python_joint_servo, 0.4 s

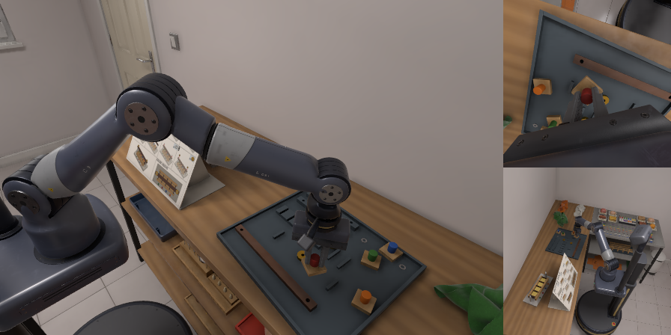R joints 50 61 46 0 73 -83, 455 -474 104, 0 0 -100, -54 84 0, 20. Torso joints 575. Base. Camera 69 -692 649, 55 61 -57, 74 -67 0
arm.servo_j([0.875, 1.059, 0.808, -0.003, 1.271, -1.443])
arm.gripper.move(0.020)
torso.move(0.575)
base.move(0.000, 0.000, 0.000)

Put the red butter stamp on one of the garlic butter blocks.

arm.servo_j([0.703, 0.865, 1.077, 0.002, 1.198, -1.319])
arm.gripper.move(0.011)
